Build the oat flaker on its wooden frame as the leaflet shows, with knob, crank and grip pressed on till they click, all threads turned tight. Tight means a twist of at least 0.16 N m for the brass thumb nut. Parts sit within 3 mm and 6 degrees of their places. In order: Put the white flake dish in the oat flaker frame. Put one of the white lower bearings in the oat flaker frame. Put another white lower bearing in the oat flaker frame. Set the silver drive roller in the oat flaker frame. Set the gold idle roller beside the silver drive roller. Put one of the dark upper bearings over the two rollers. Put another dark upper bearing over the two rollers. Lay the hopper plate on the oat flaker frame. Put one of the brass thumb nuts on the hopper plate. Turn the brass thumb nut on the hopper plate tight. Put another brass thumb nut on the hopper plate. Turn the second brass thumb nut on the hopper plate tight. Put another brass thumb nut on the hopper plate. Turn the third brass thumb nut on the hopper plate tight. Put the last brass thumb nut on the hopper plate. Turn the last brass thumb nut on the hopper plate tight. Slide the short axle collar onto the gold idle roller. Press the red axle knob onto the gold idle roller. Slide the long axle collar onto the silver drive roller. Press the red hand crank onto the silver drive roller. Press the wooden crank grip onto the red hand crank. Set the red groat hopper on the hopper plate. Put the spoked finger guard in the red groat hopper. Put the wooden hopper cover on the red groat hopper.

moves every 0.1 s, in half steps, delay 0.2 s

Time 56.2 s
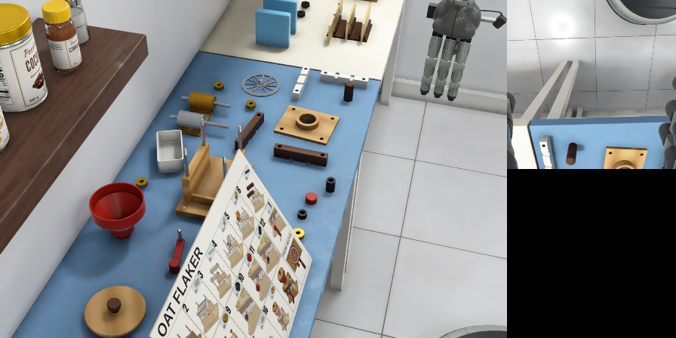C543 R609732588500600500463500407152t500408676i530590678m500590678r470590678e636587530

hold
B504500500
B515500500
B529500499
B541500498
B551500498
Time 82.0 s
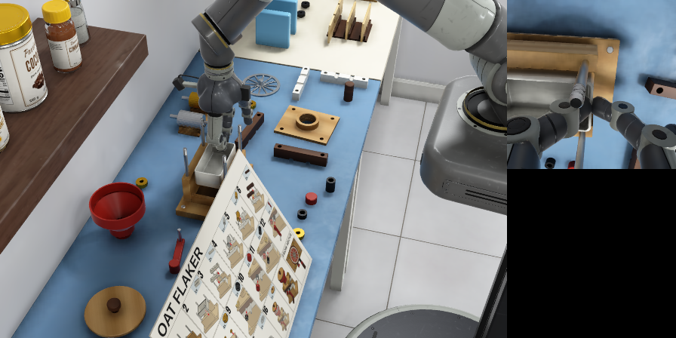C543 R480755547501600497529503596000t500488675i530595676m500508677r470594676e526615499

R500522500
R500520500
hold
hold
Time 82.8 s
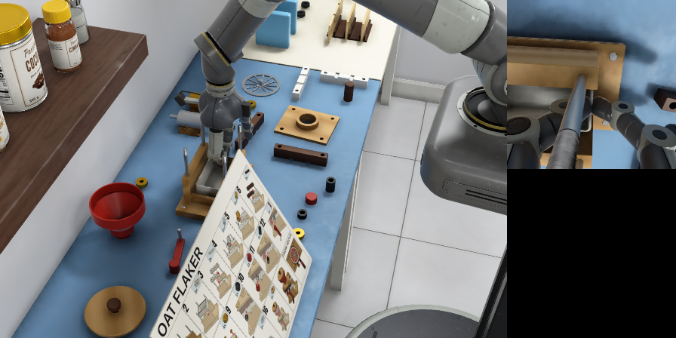C543 R480761546500600498528502596000t500489675i530595676m500508677r470594676e524618500

R499500498
hold
hold
R500500496
hold
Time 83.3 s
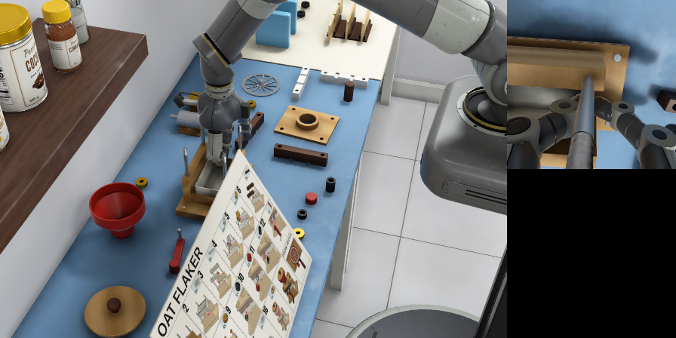C543 R479761546500600498528502596000t500489675i530595676m500508677r470594676e524618499

hold
hold
R499502498500502500500t500517492m500475487
Rt500506497m500491496
Rt500499500m500501500
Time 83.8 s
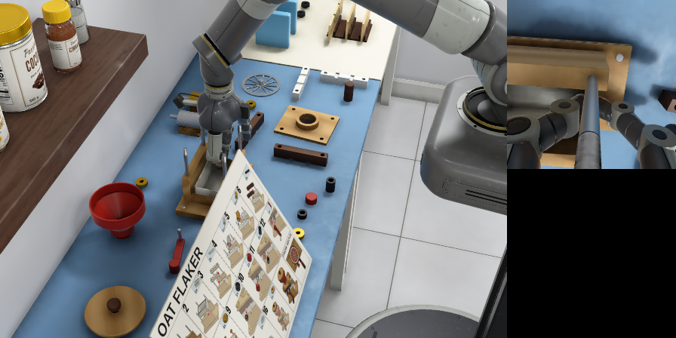C543 R479761545500600498528502596000t500489675i530595676m500508677r470594676e524618499

R500502500t500498500m500501500
Rt500497500m500502500
Rt500496500m500503500
Rt500492500i500514493m500507500r500514493
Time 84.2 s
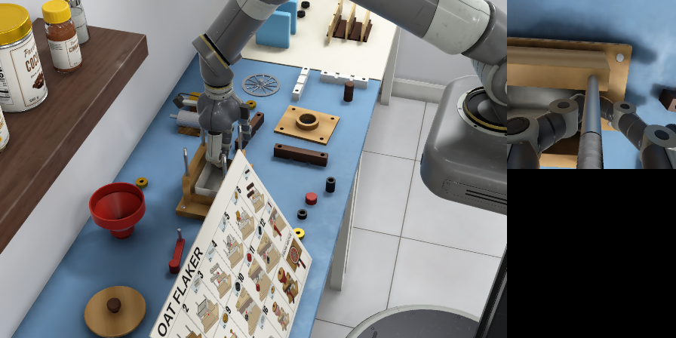C543 R479761545500600498529502596001t500487675i530595676m500511677r470594676e524618499

Rt500494500i500520489m500507500r500517491
Rt500496501i500522486r500521488
Ri500515489m500502501r500515490
Ri500510492r500512491
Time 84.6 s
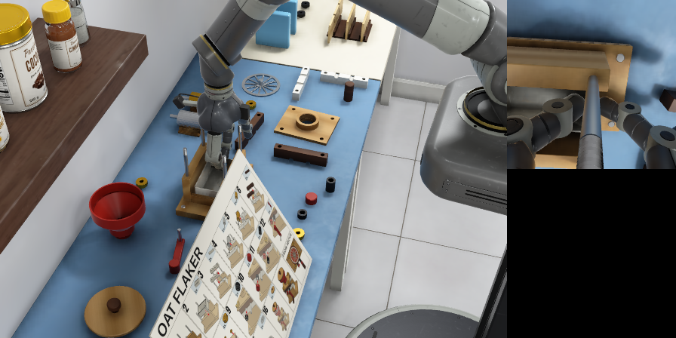C543 R479761545500600498528502596014t500480675i530610668m500517677r470608669e524618499

Ri500506495r500508493
Ri500504497
hold
Ri500501499
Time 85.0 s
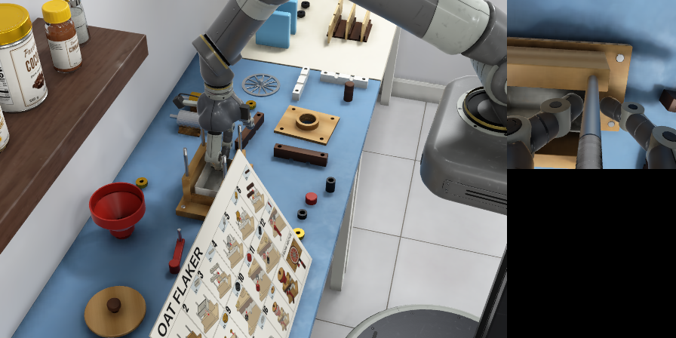C543 R479761545500600498528502596016t500479676i530623658m500519678r470622659e524618499

R500496500t500496500m500504500
R500474500t500488500m500512500r500501500
R500450500t500480500m500520500
R503424501t500475500m500525500
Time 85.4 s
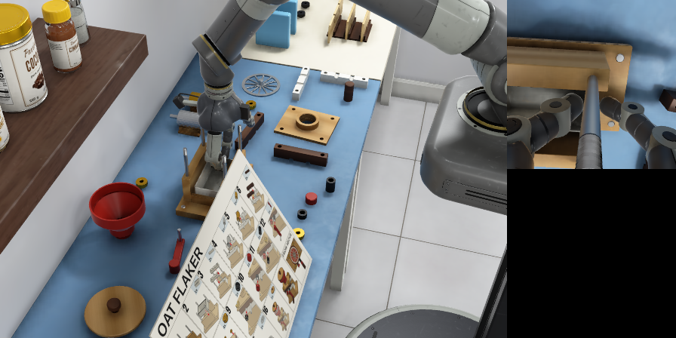C543 R479760545500600498528502596020t500478676i530624657m500520678r470624657e525617498

R500408500t500472500m500527500
R500400500t500471499m500527499
R500406500t500472499m500527499
R500428500499494498500t500472499m500527499
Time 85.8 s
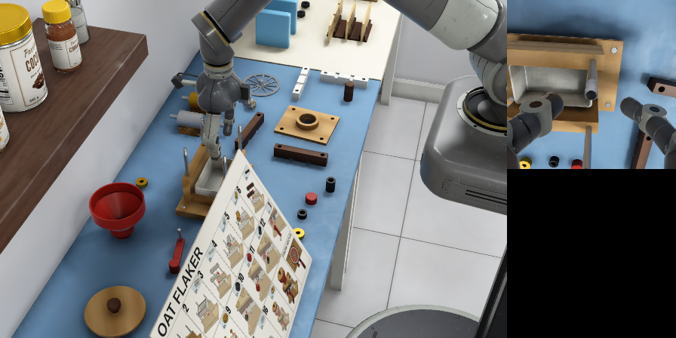C543 R479743545499600498529502596076t500450677i530625657m500550679r470625657e533606495

R502452503499488498500t500482500
R504472510498468497500t500489500
R508484521497446495500t500493500m500503500e505494526
R519498540496434493500
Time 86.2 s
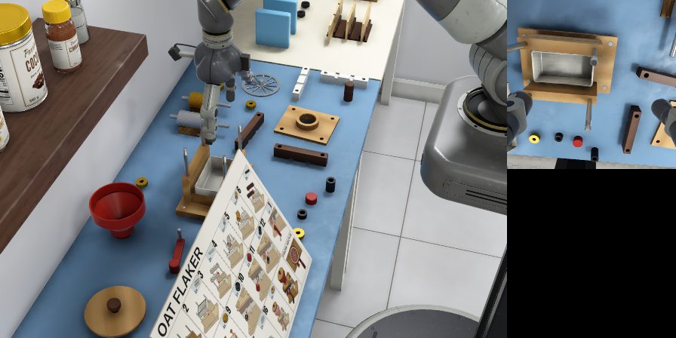C543 R479729545500600498521502598135t500421676i530625657m500579678r470625657e539600496

R529506560494430494500
R537516573492428495500t500499500
R541522583492428495500
R542526585491430496500
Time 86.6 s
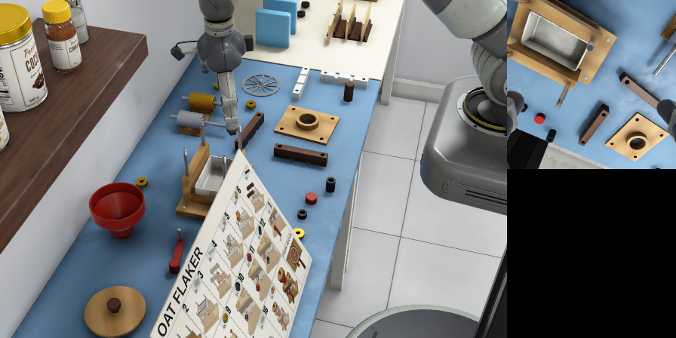C543 R484729555506600495471506595141t500416676i530625657m500581678r470625657e539600508

R541528586491430496500
R542528587492430498500
R542530587490430499500
R542530587490430499500
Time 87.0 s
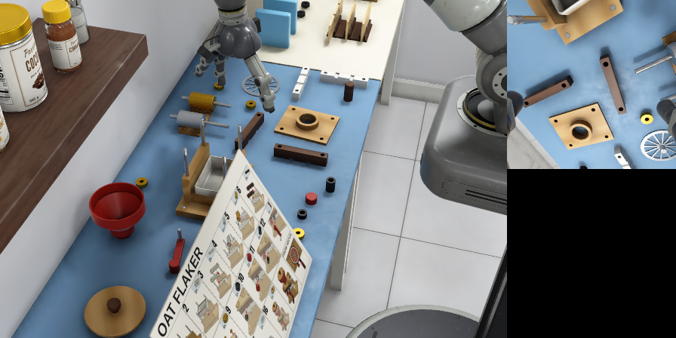C543 R494734574512599493425513565142t500416676i530625657m500581678r470625657e539605525

R543530586490430499500
R545530585488430500500
R545530585487430501500
R545532585487430501500
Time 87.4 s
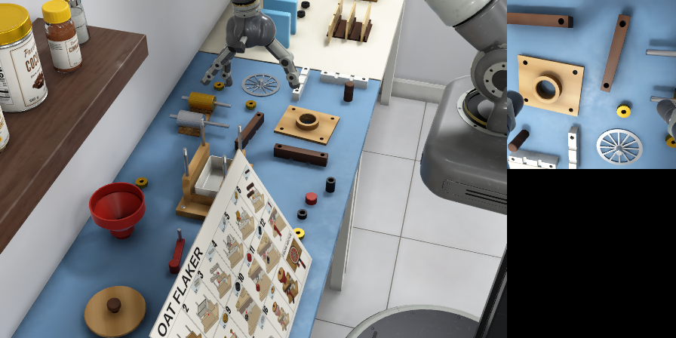C543 R503741593516598493403517516142t500416676i530625657m500581678r470625657e542611542

R545532585488430503500
R548532586488430503500e524542563
R549532585488430503500
R547532581486430504500
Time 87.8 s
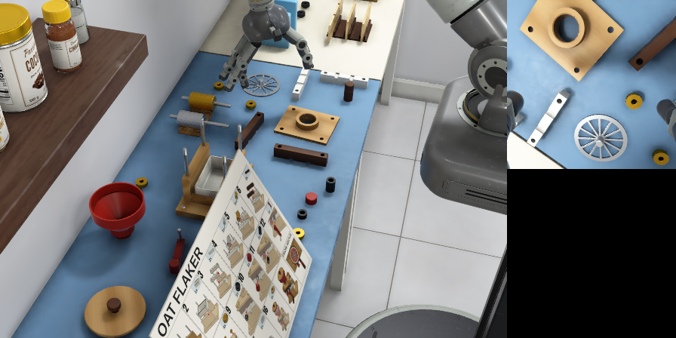C543 R513748612519598492409515461142t500416676i530625657m500581678r470625657e547621558

R544530576486432504500
R537530562486434504500
R526530540488438503500
R513524520492452503500
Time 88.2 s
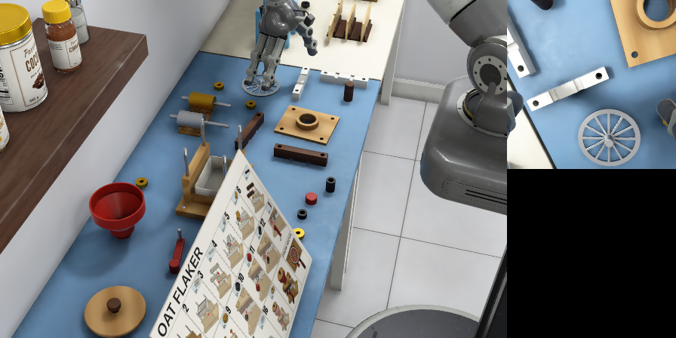C543 R524755630521597491442506419142t500416676i530625657m500581678r470625657e555631571

R505516508494466502500
hold
R502502499500496500500
hold
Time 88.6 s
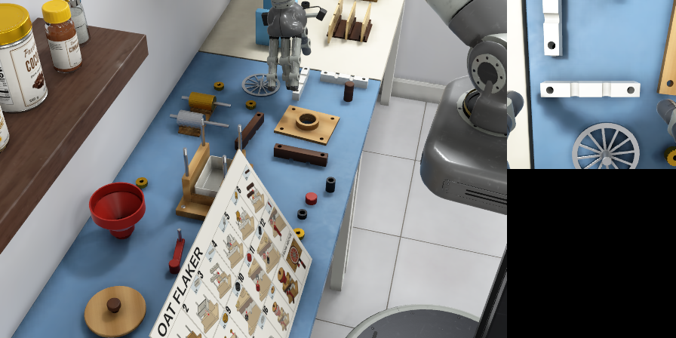C543 R526760634523597491472498404142t500416676i530625657m500581678r470625657e556635574

R500500500
R500502500
R505518497
R508532495
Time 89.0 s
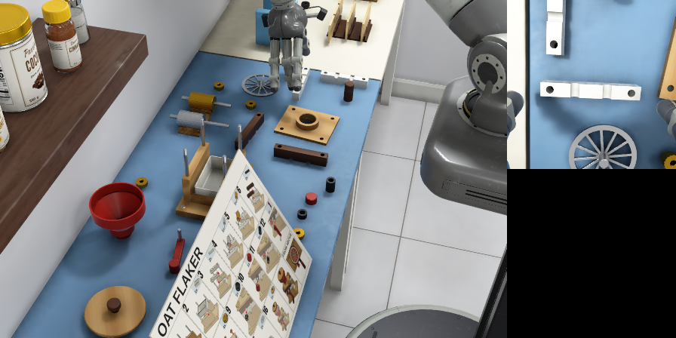C543 R527760634523597492472499404142t500416676i530625657m500581678r470625657e556635574

R508536495
R506530498
R505526497
R503520498
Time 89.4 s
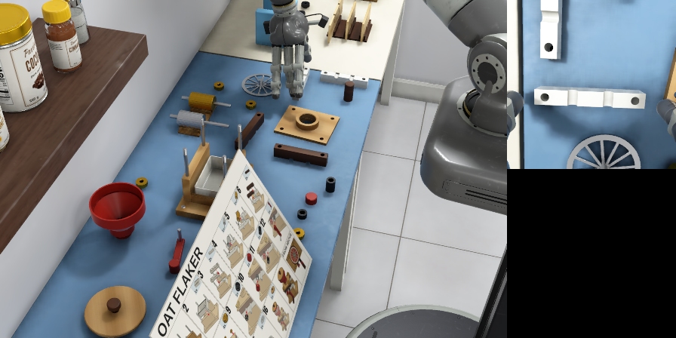C543 R528766633523597492472499404142t500416676i530625657m500581678r470625657e556638575

R502510499
R500502500
hold
hold
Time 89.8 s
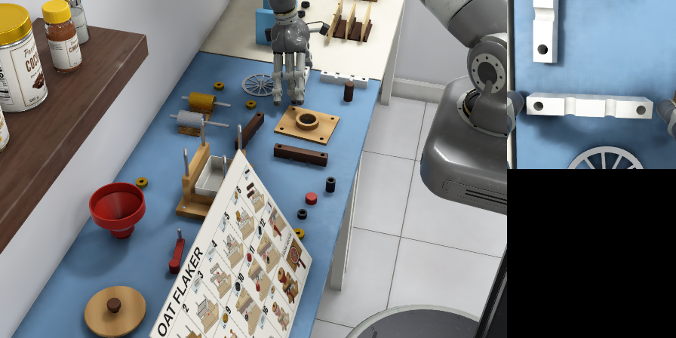C543 R529770633523597492472499404142t500416676i530625657m500581678r470625657e556640576

Rt500505500m500495500
R500500500
Rm500495500
Rt500502500m500495500
Rt500502500m500495500
Rt500503500m500495500
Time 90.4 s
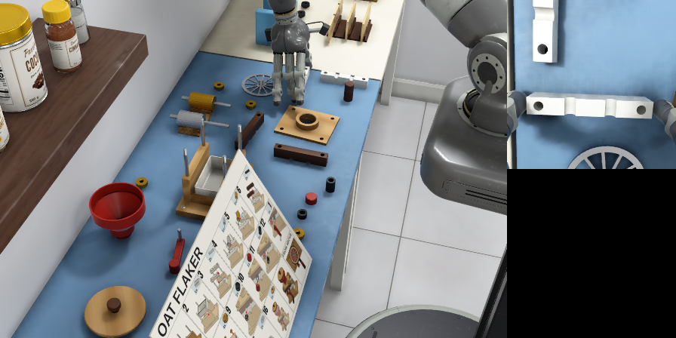C543 R529770633523597492472499404129t500421676i530625657m500574678r470625657e556640576

Rt500503499m500495500
Rt500499499m500499500
Rt500507502i500497503m500487502r500498502
Rt500516503i500493506m500475502r500494505
Rt500523503i500493506m500467500r500492506
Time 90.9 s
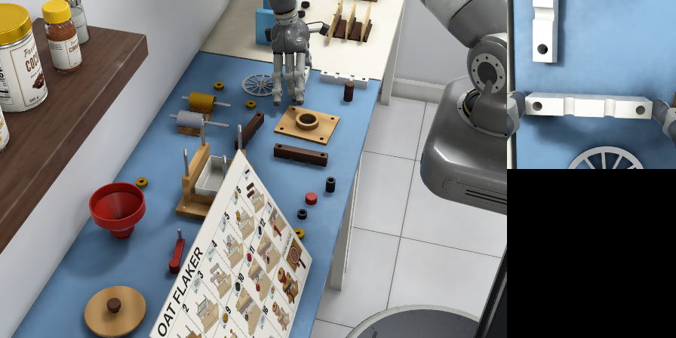C543 R529770633523597492472499404125t500422676i530624657m500570678r470624657e556640576

Ri500492506r500492506
Rt500524502i500492506m500466499r500492506
Ri500492506r500492505
Rt500523502i500492505r500492505
